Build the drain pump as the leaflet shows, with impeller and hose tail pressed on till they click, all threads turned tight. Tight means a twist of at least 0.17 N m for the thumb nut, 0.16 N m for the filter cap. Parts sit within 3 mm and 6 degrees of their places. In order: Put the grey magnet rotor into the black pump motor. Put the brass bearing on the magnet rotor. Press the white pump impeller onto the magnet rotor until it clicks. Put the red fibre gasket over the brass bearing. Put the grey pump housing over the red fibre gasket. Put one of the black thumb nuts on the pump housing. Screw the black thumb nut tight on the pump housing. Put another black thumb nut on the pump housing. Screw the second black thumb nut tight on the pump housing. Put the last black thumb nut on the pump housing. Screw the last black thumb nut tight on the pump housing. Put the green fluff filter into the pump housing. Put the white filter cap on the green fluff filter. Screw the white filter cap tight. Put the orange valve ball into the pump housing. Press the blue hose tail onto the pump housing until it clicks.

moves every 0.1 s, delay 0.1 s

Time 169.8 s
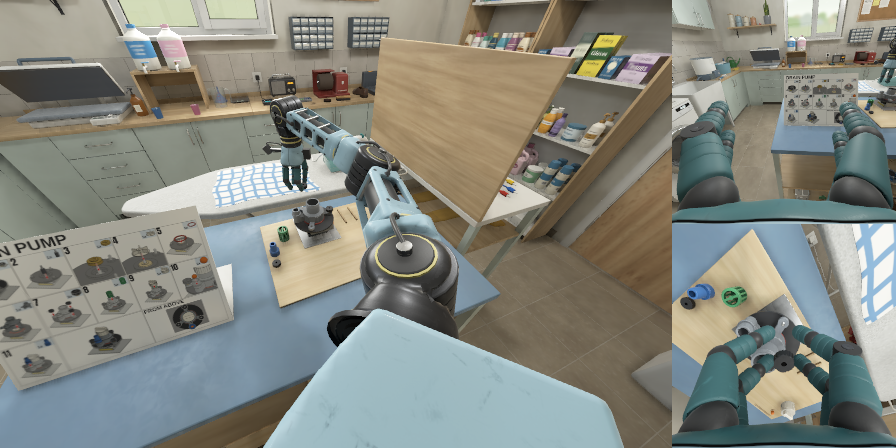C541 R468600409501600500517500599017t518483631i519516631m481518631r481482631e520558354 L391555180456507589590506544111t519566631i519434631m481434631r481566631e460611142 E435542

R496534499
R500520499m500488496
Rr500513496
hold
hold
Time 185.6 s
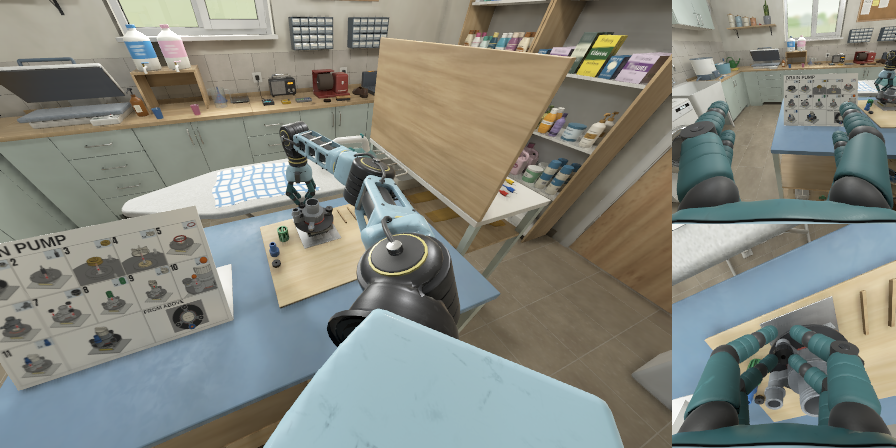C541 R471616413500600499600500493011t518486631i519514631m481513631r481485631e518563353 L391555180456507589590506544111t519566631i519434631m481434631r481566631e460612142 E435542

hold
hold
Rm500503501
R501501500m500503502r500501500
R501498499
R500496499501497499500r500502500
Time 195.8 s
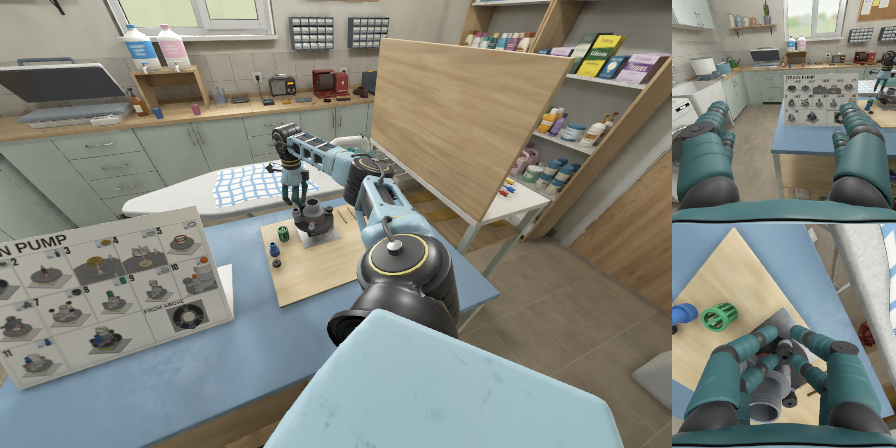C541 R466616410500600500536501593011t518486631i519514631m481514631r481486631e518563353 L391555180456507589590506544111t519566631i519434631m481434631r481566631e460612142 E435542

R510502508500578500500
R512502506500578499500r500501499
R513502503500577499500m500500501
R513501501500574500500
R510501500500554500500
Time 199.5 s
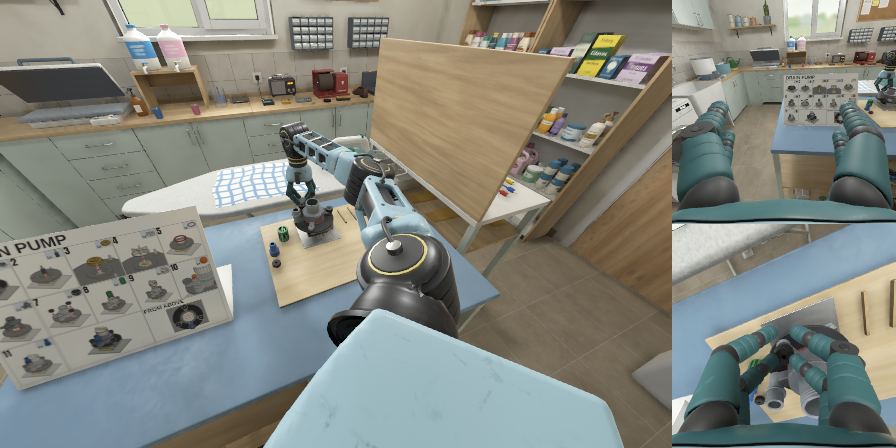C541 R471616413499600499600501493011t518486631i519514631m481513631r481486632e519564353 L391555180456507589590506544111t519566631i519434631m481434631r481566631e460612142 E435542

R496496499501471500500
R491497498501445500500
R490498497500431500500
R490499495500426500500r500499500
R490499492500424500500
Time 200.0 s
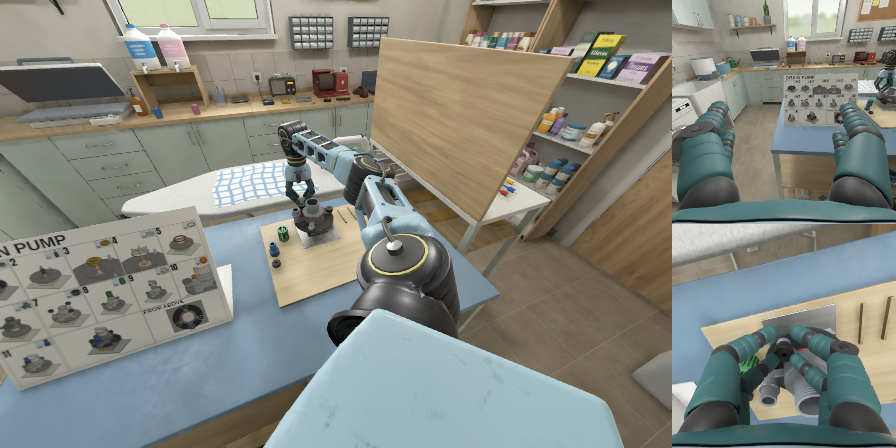C541 R470615412500600500596500526011t518486631i519514631m481514632r481487631e518563353 L391554180456507589590506544111t519566631i519434631m481434631r481566631e460611142 E435542

R492499490500424501500
R495499489500424501500
R498499488500424501500
R500499487500424500500
R501501489500436500500
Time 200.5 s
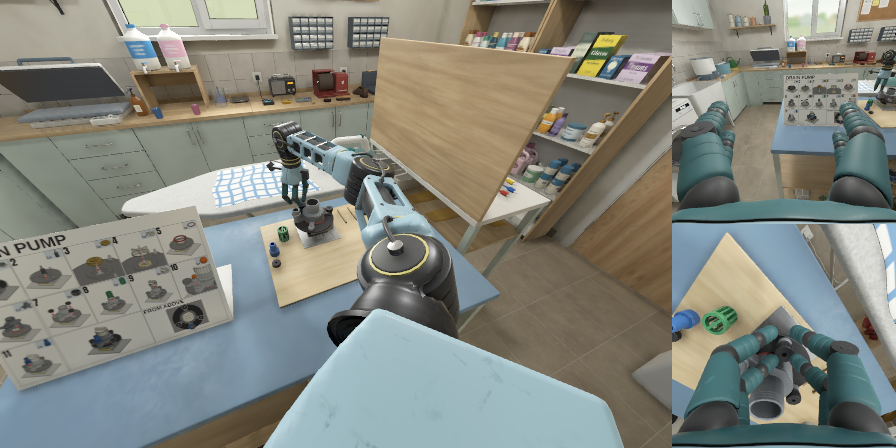C541 R466615409500600500522500597011t518486631i519514631m481514632r481486631e519563353 L391554180456507589590506544111t519566631i519434631m481434631r481566631e460611142 E435542

R501504492500459500500
R500506498499494500500
R499504504499530500500
R500502508499556500500
R502502511500571500500
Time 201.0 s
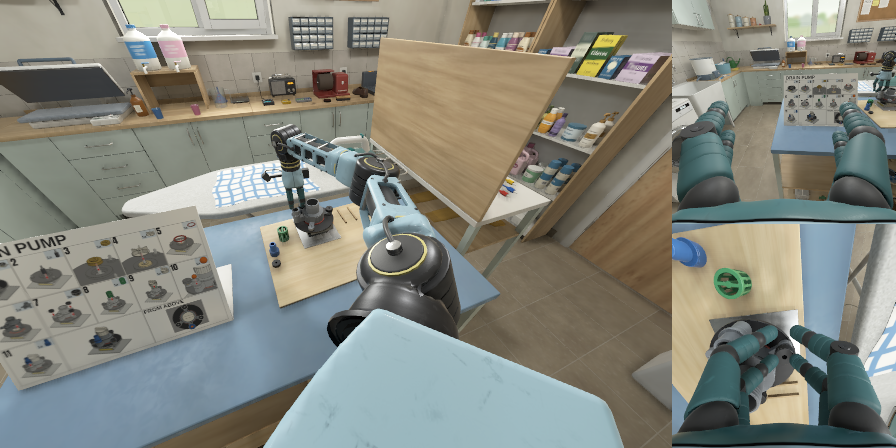C541 R466616407500600500478500598011t518486631i519514631m481514631r481486631e520563353 L391554180456507589590506544111t519566631i519434631m481434631r481566631e460612142 E435542

R505502511500576500500
R508502511500577500500
R510502509500578500500
R511502507500578500500
R512502504500578500500
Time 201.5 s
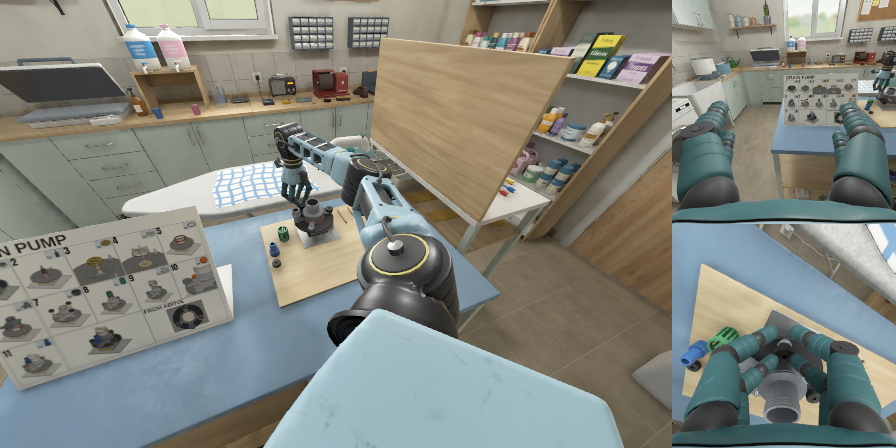C541 R467616411500600499571501570011t518486631i519514631m481514631r481486631e516564353 L391555180456507589590506544111t519566631i519434631m481434631r481566631e460612142 E435542

R513502502500578500500m500501500
R511501500500565500500r500501500
R508501499500542500500
R504501499
hold
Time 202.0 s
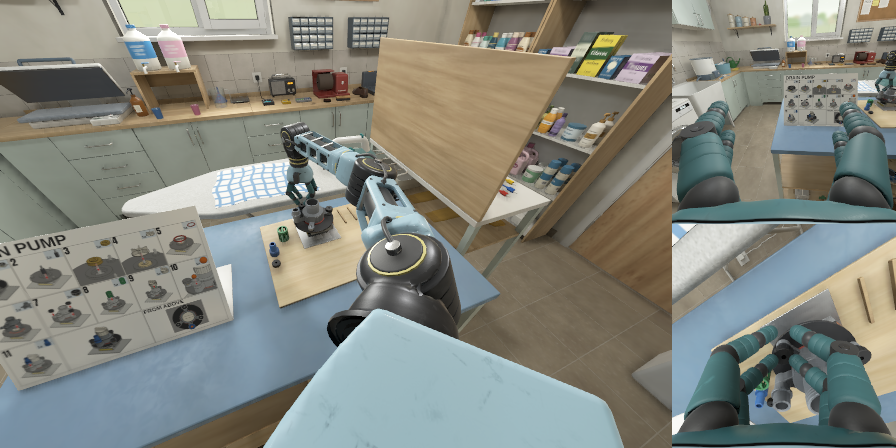C541 R471616413499600499598501482011t518486631i519514631m481514631r481485631e519564353 L391554180456507589590506544111t519566631i519434631m481434631r481566631e460612142 E435542

Rm500501501
hold
hold
R501498500
R500496499500497499500r500501500
R497495499500477500500
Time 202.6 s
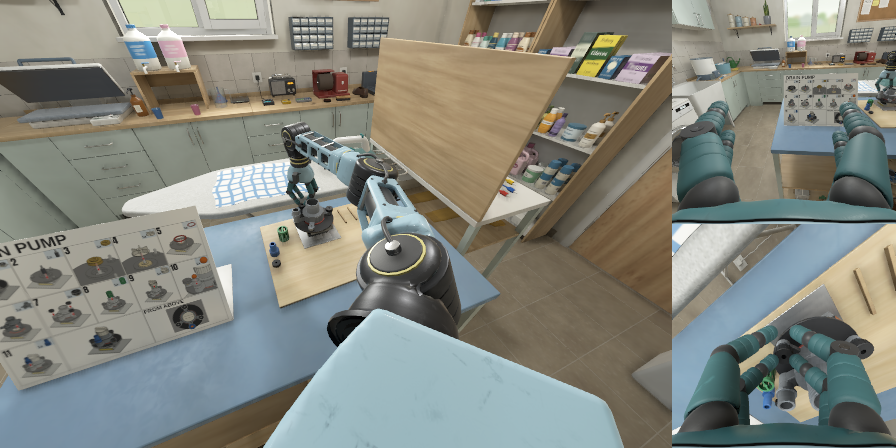C541 R472616413499600499597501476011t518486631i519514631m481514631r481486631e520564353 L391555180456507589590506544111t519566631i519434631m481434631r481566631e460611142 E435542

R493496499501453500500
R490497498501435500500
R489499496501427500500r500499500
R490499493500425500500m500499500
R491499491500424501500
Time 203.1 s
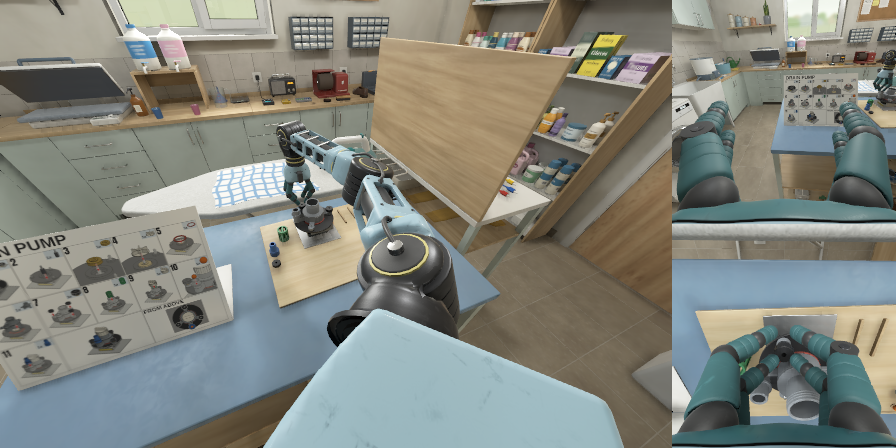C541 R469615412500600500589500547011t518486631i519514631m481515631r481486631e517563353 L391554180456507589590506544111t519566631i519434631m481434631r481566631e460611142 E435542

R494499490500424501500
R496499489500424501500
R498499488500424500500
R500500487500428500500
R501503490500448500500
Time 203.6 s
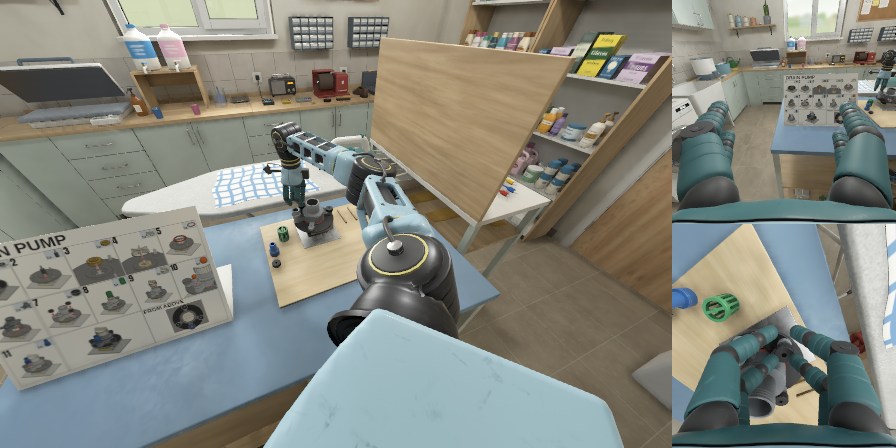C541 R466615408500600500501500600011t518486631i519514631m481514631r481486631e519563353 L391554180456507589590506544111t519566631i519434631m481434631r481566631e460611142 E435542

R501506494499475500500
R501505501499513500500
R500503507499544500500
R501503510500565500500
R503503511500574500500m500501500
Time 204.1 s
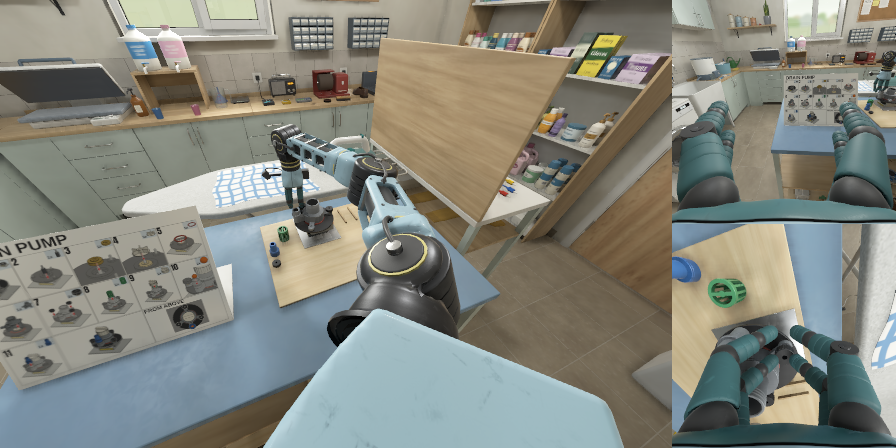C541 R466616408500600500495500600011t518486631i519514631m481514631r481486631e520563353 L391555180456507589590506544111t519566631i519434631m481434631r481566631e460612142 E435542

R506502511500577500500
R508502510500577500500
R510502508500578500500
R512502506500578500500
R513502503500578500500m500501501r500501500
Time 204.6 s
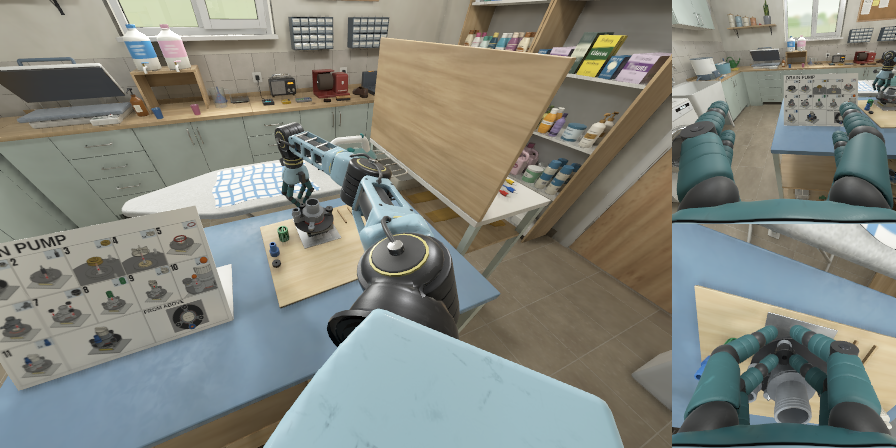C541 R468616412500600500585500553011t518486631i519514631m481514630r481486631e516564353 L391555180456507589590506544111t519566631i519434631m481434631r481566631e460612142 E435542

R513501501500574500500
R510498499500554500500
R505496499500526500500
R499495499500488500500
R494496499500457500500
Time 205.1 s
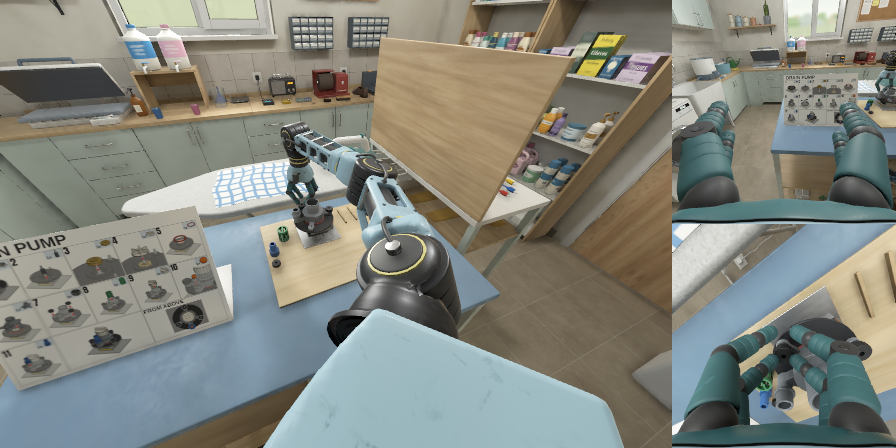C541 R472616413500600500598500480011t518486631i519514631m481514631r481486631e519564353 L391554180456507589590506544111t519566631i519434631m481434631r481566631e460611142 E435542

R490497497500436500500
R489499496501428500500
R490499493501425501500
R492499492500424501500
R494499490500424501500m500499500
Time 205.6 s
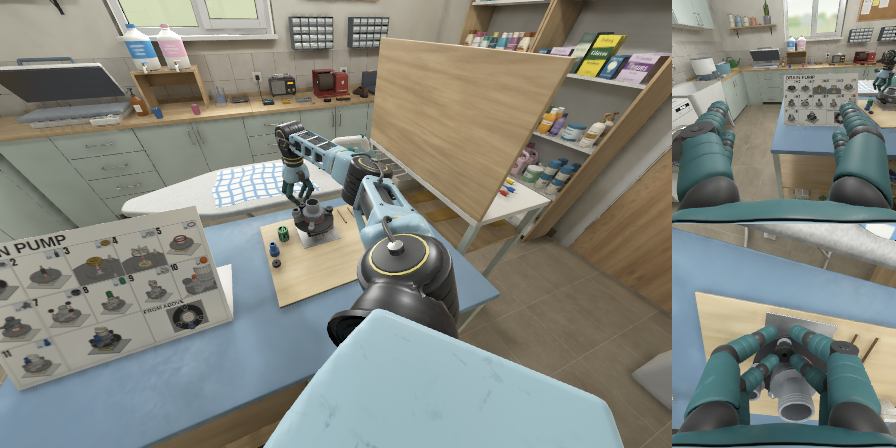C541 R468615411500600500577500564011t518486631i519514631m481515631r481486631e517563353 L391554180456507589590506544111t519566631i519434631m481434631r481566631e460611142 E435542

R496499488500424500500
R498499487500424500500
R500500487500428500500
R501503491500448500500
R501506495499475500500
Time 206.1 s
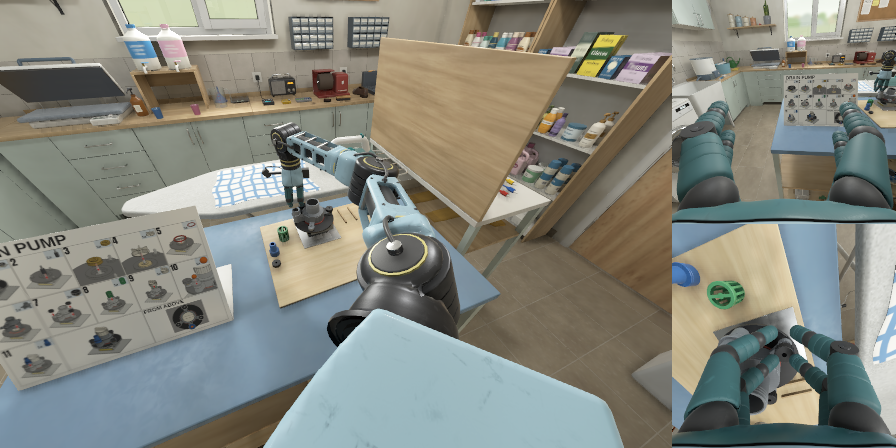C541 R466615407500600500482500598011t518486631i519514631m481514631r481486631e520563353 L391554180456507589590506544111t519566631i519434631m481434631r481566631e460611142 E435542

R500505501499513500500
R499503506499544500500
R501503510500565500500m500501500r500499500
R503503511500574500500
R506502511500577500500
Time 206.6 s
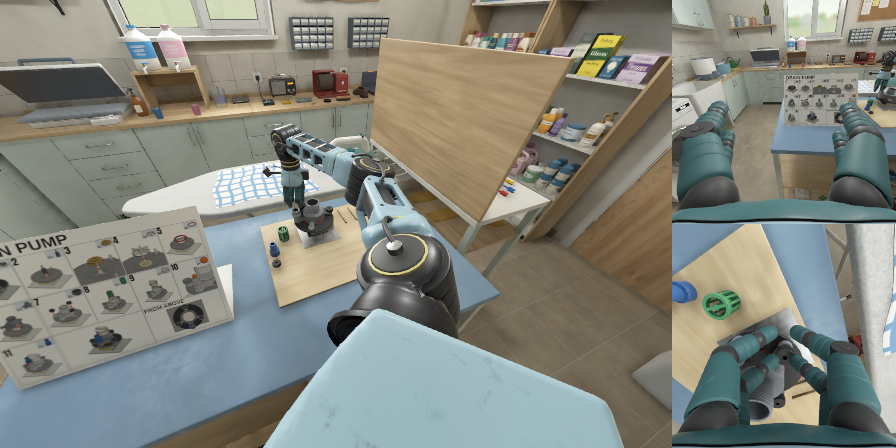C541 R466616409500600500515500599011t518486631i519514631m481514631r481486631e519564353 L391555180456507589590506544111t519566631i519434631m481434631r481566631e460612142 E435542

R508502510500577500500
R511502508500577500500
R512502506500578500500
R513502503500578500500m500501501
R513502501500574500500m500501502r500501500
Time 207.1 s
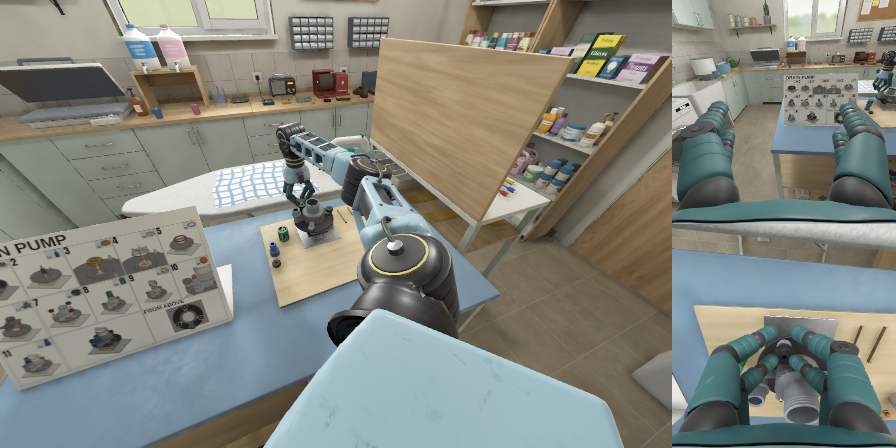C541 R469616413500600499594500533011t518486631i519514631m481513630r481485631e517564353 L391555180456507589590506544111t519566631i519434631m481434631r481566631e460612142 E435542

R510502500500554500500
Rm500502502
hold
Rm500503502
Rm500504502
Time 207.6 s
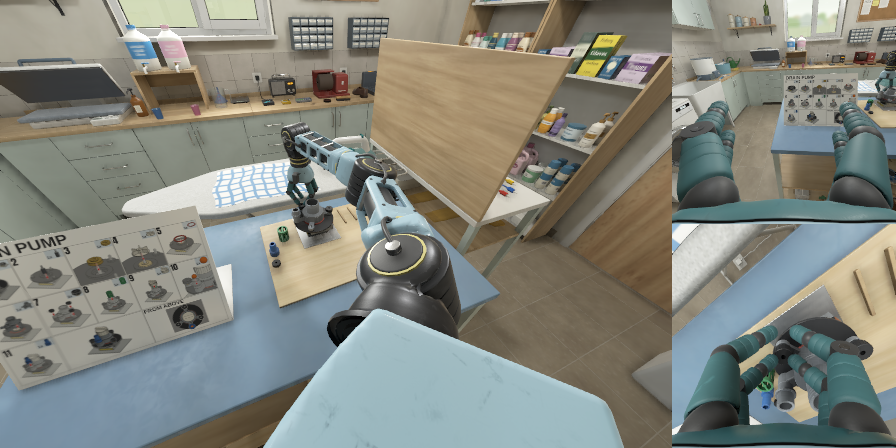C541 R472616413500600499597500477011t518486631i519514631m481512631r481485631e519564353 L391555180456507589590506544111t519566631i519434631m481434631r481566631e460612142 E435542

hold
R501500499501501500500r500502500
R501497499m500505502
R499496499501488500500
R495496499500465500500
R491497498500443500500m500500499r500499500
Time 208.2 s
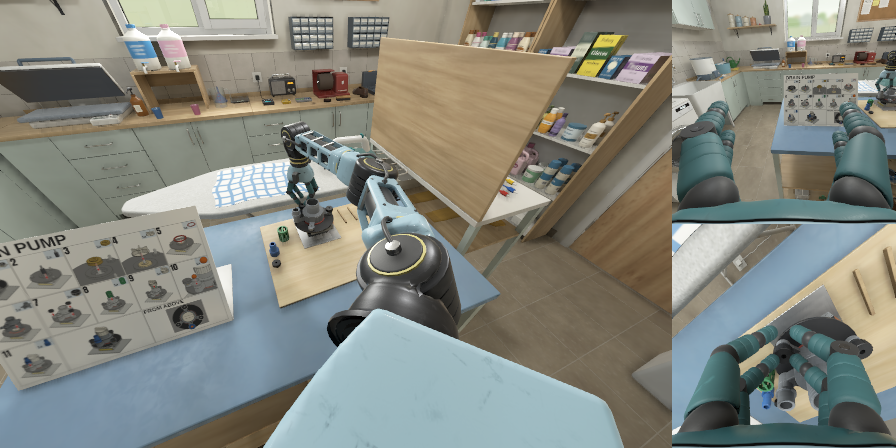C541 R472616413500600500598500479011t518486631i519514631m481515632r481487631e520564353 L391554180456507589590506544111t519566631i519434631m481434631r481566631e460611142 E435542

R489498497500431500500m500498499
R489499495500426501500
R490499493500424501500m500498499
R493499491500424501500
R495499489501424501500
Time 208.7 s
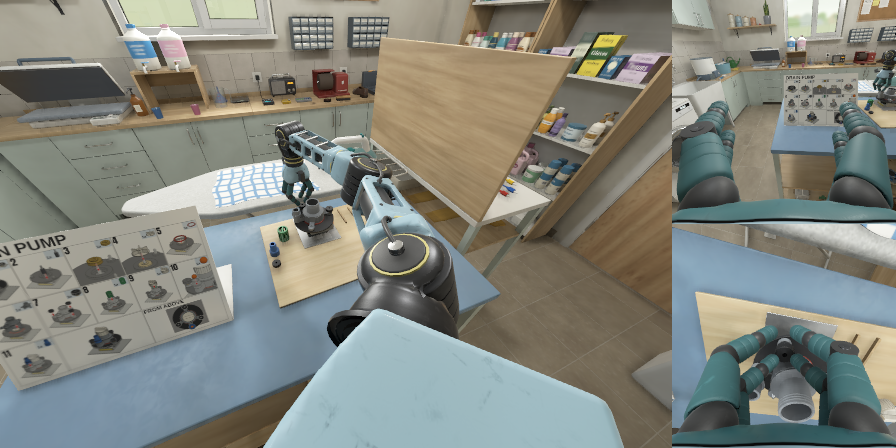C541 R468615411500600499577501564011t518486631i519514631m481515632r481486631e517563353 L391554180456507589590506544111t519566631i519434631m481434631r481566631e460611142 E435542

R498499487500424501500
R499499487500424500500
R501501489500437500500
R501504492500460500500
R501506498499494500500
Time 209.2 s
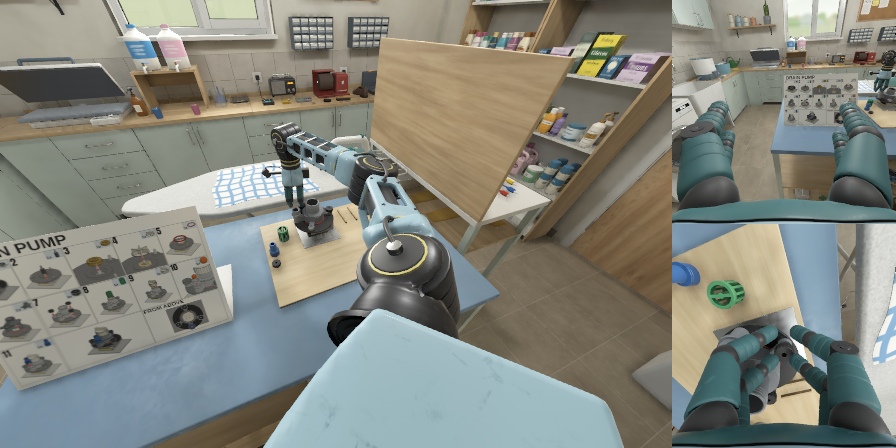C541 R466615407500600500482500598011t518486631i519514631m481514631r481486631e520563353 L391554180456507589590506544111t519566631i519434631m481434631r481566631e460612142 E435542

R500504504499529500500
R500502508500556500500
R502502511500570500500
R505502511500576500500
R507502511500577500500
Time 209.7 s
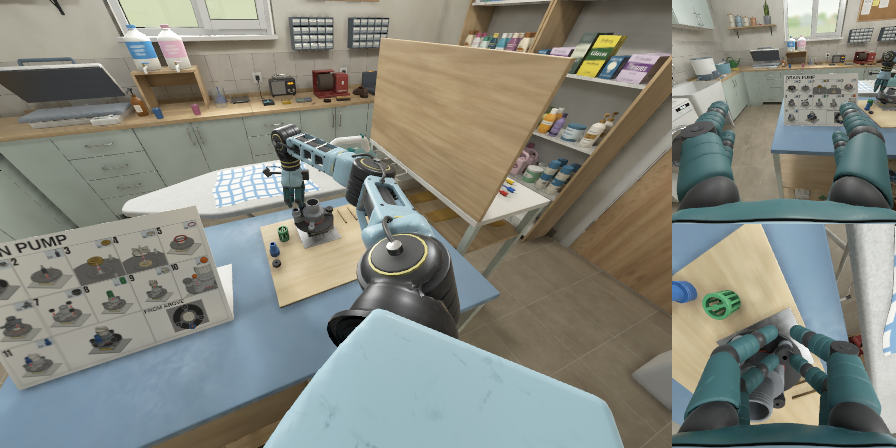C541 R466616409500600500515500599011t518486631i519514631m481514631r481486631e518564353 L391555180456507589590506544111t519566631i519434631m481434631r481566631e460612142 E435542

R509502509500578500500m500501501
R511502507500578500500
R513502504500578500500
R514502502500578500500
R512500500500565500500m500502502
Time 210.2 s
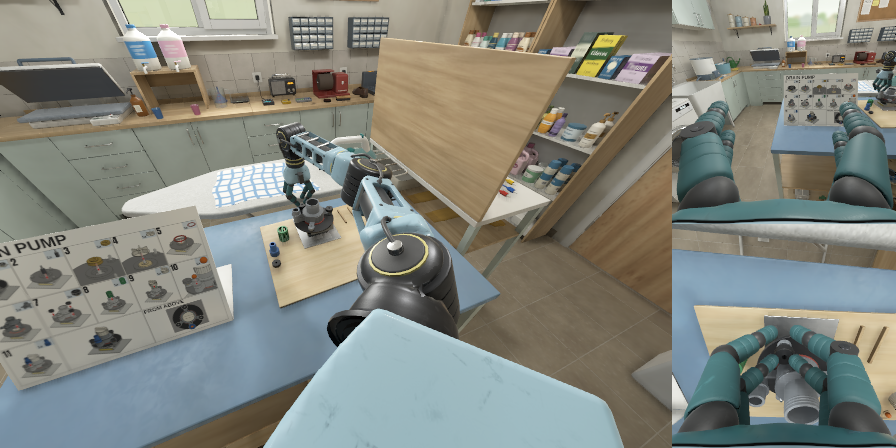C541 R469616413500600500594500533011t518486631i519514631m481513630r481486631e517564353 L391555180456507589590506544111t519566631i519434631m481434631r481566631e460612142 E435542

R508497499500542500500
R502495499500507500500m500503502
R496496500500471500500m500503501
R491497498500445500500m500501500
R489498497501431500500m500499499
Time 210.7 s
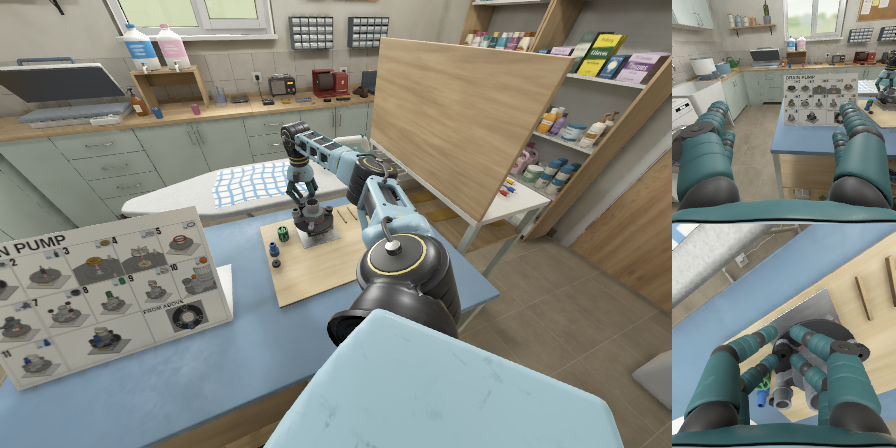C541 R471615413500600499599500490011t518486631i519514631m481515632r481486631e519563353 L391554180456507589590506544111t519566631i519434631m481434631r481566631e460611142 E435542

R489499494501426500500
R490499492500424501500
R492499490500424501500
R495499489500424501500
R498499488500424500500
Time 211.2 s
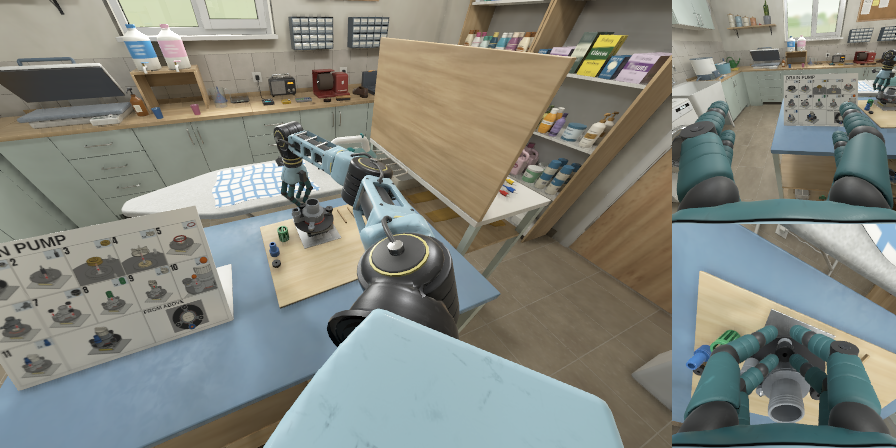C541 R467615411500600500561501579011t518486631i519514631m481514631r481486631e517563353 L391554180456507589590506544111t519566631i519434631m481434631r481566631e460611142 E435542

R500499487500424500500
R501501489500437500500
R501504493500459500500
R501506498499494500500
R499504504499530500500
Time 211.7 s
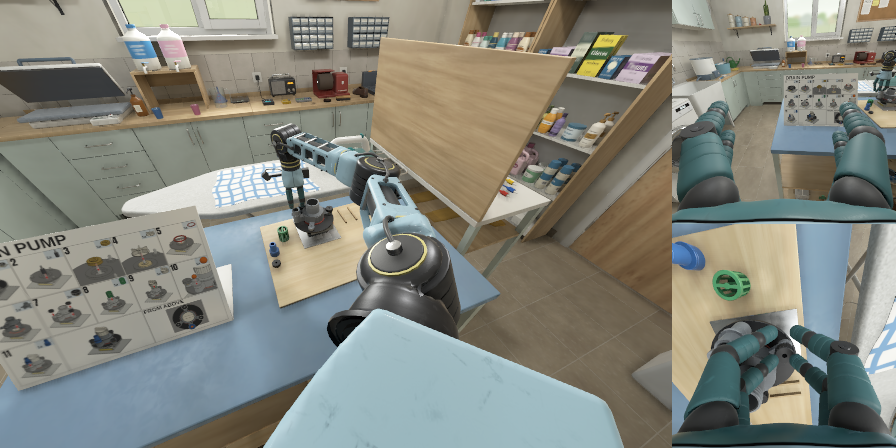C541 R466616407500600500471500596011t518486631i519514631m481514631r481486631e521563353 L391554180456507589590506544111t519566631i519434631m481434631r481566631e460612142 E435542

R500502508500556500500
R502502511500570500500
R505502511500576500500
R508502511500578500500
R510502509500578500500
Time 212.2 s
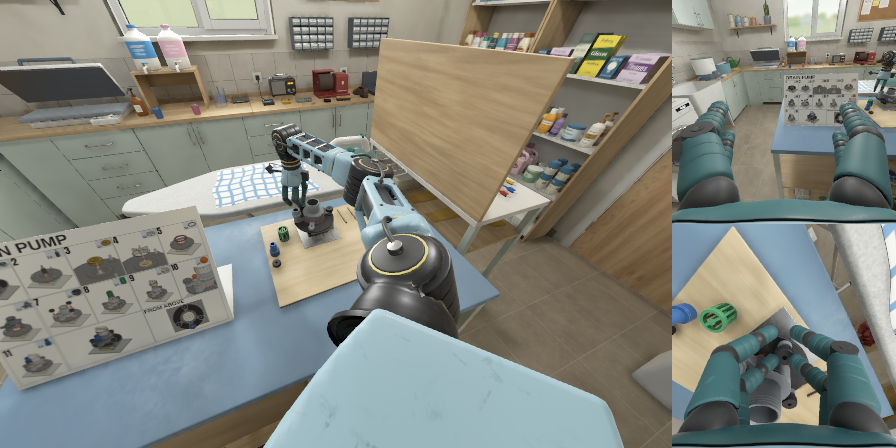C541 R466616410500600500536500593011t518486631i519514631m481514631r481486631e518564353 L391555180456507589590506544111t519566631i519434631m481434631r481566631e460612142 E435542

R511502507500578500500
R512502504500577500500
R513502502500577500500m500501501
R512502500500565500500
R508502499500542500500r500501500
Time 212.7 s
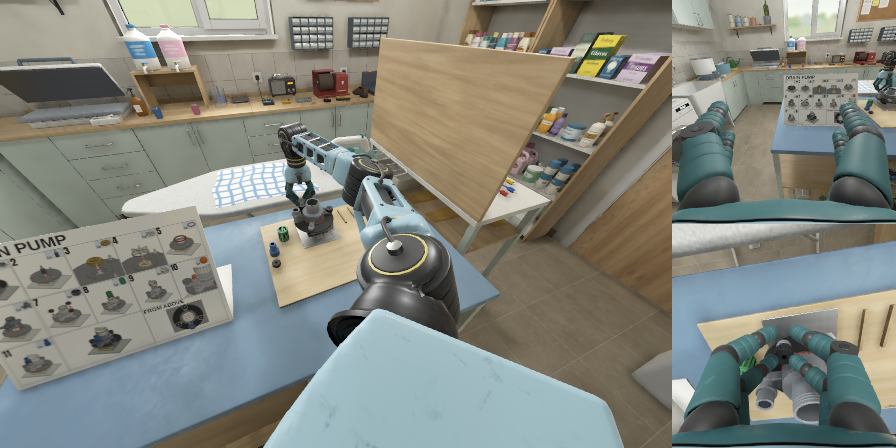C541 R470616413500600499599501513011t518486631i519514631m481513630r481486631e518564353 L391555180456507589590506544111t519566631i519434631m481434631r481566631e460612142 E435542

hold
hold
Rm500503502
hold
R501501500r500502500
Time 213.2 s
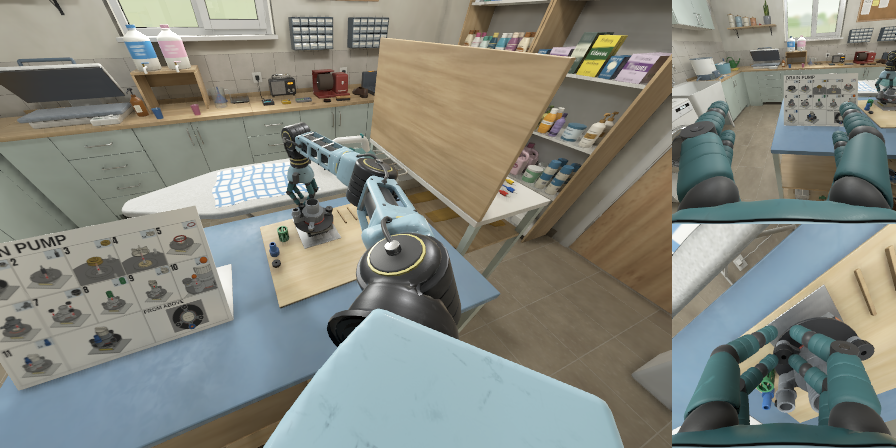C541 R472616413499600499597501477011t518486631i519514631m481513631r481485631e520564353 L391555180456507589590506544111t519566631i519434631m481434631r481566631e460612142 E435542

R501499499
R500496499500497500500
R497496499501477500500m500503501
R493496499501454500500
R490497498501436500500m500500499r500499500
R489498496500428500500m500499499
